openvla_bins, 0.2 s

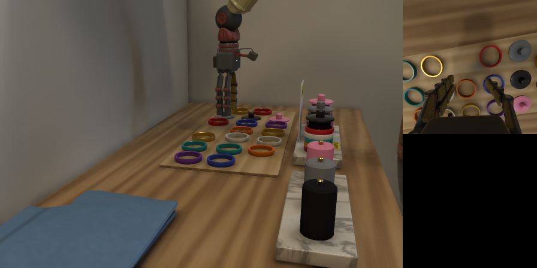R 89 -87 1351, 2 96 26, 39 -25 89, 83. Base. Camera 372, -1 -96 -27

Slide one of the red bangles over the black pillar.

117 127 164 127 92 118 161 128 128 128
